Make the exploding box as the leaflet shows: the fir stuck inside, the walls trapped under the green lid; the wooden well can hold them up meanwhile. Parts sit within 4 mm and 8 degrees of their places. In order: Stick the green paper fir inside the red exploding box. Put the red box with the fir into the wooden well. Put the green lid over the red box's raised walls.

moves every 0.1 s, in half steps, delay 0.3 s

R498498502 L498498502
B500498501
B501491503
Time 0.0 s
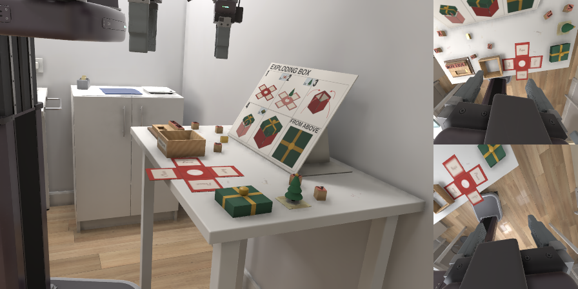C516 R468507411499600501505501400094e441387426 L504509487501600500504500400094e461401509

B502482505
B502473508
B503465510
B504457512
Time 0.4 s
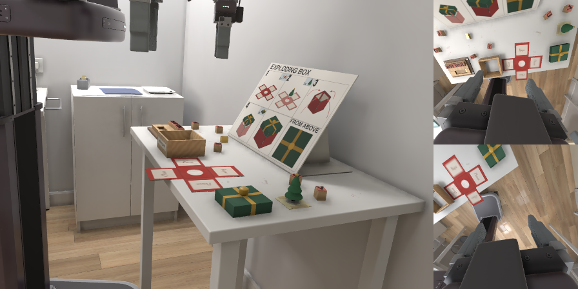C516 R468507410499600500505500400094e441387425 L504509486501600499505499400094e461401508

R498500496 B504451514
B504446517
B505441518
B506437519
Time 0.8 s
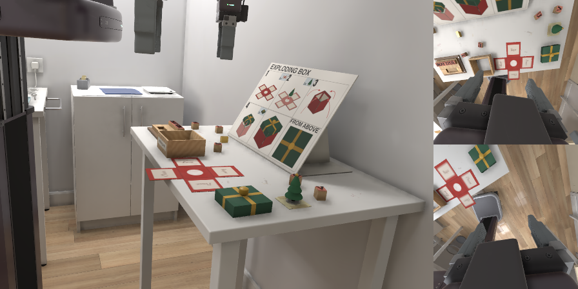C516 R473507395499600500508500400094e445387412 L506509473501600500508500400094e462401496

B507434519
B507434520
B506434520
B506435520
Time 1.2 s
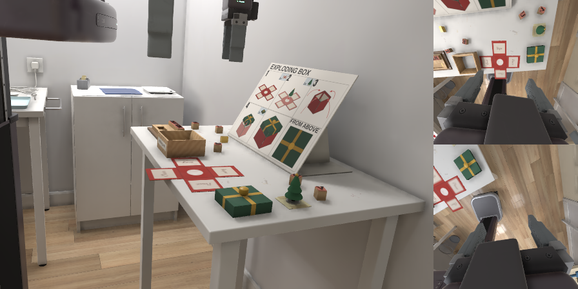C516 R481507374499600500514501401094e452387390 L510509453501600500514500401094e465401474

B506437519
L496498502 B505441517
B505446516
B504452514
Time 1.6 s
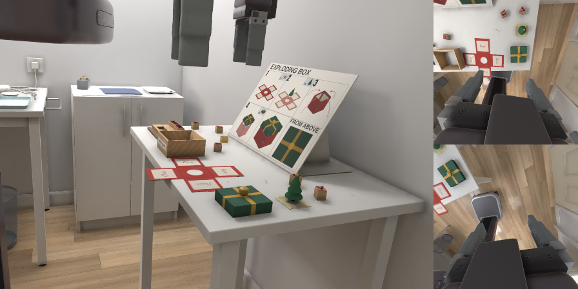C516 R493507350499600501520501402094e462387365 L517509431501600500519500402094e470401450

B504459512
B503467510
B502475508
B501484505
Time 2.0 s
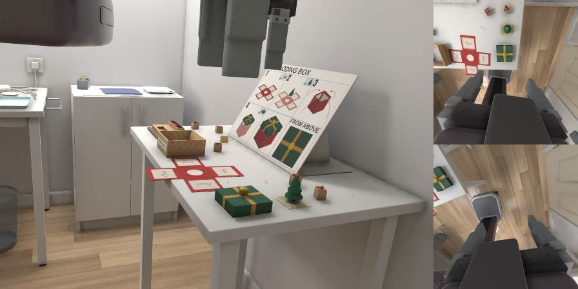C516 R502507332499600501524501403094e472387345 L522509414501600500524500403094e475401430

B501492502
hold
hold
hold
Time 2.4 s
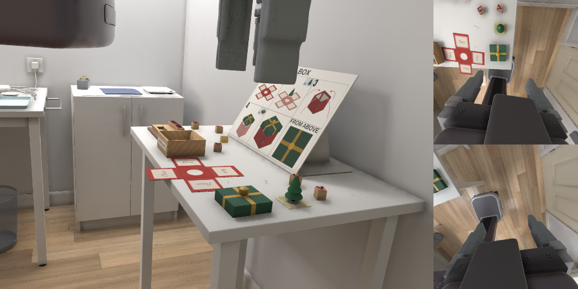C516 R506507325499600501526501403094e476387335 L525509407501600500526500403094e478401420

hold
hold
L505516506500500500496
L514534517500500500487
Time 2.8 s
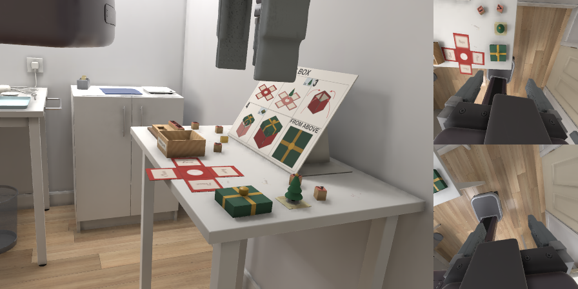C516 R506507325499600500526501403094e477387335 L525509408501600500526500403094e478401420

L525556525
L534574530500500500491
L538584534
L538584536500500498490
